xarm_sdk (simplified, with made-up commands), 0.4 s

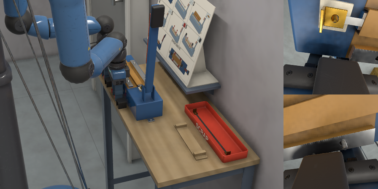R 332 16 17, 0 0 -100, -24 -97 0, 33. L 359 170 17, 0 0 -100, -19 -98 0, 32. Base. Camera -326 -1362 974, 41 74 -53, 88 -48 0
right.set_servo_cartesian([332.1, 15.9, 17.0, 179.9, -0.1, -13.6])
right.set_gripper_position(299)
left.set_servo_cartesian([358.6, 170.3, 17.1, -180.0, 0.0, -11.1])
left.set_gripper_position(285)
base.move(0.0, 0.0, 0.0)

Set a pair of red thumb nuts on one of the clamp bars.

right.set_servo_cartesian([332.4, 16.0, 16.7, 179.9, -0.1, -13.6])
right.set_gripper_position(118)
left.set_servo_cartesian([358.6, 170.3, 17.3, -180.0, 0.0, -11.1])
left.set_gripper_position(113)
base.move(-0.1, -0.1, 0.0)
